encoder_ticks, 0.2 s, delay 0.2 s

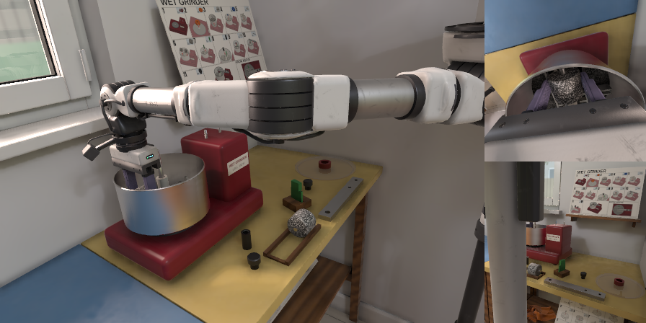R joints -39 95 95 62 83 88 -93, 887 93 162, 0 1 -100, 94 -34 0, 58. Torso joints 645. Base. Camera 447 638 498, 31 -87 -38, -95 -30 -8
1605,3133,3133,2755,2996,3048,988,58,645,0,0,2048

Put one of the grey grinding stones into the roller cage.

1605,3120,3141,2758,3003,3035,986,45,645,0,0,2048
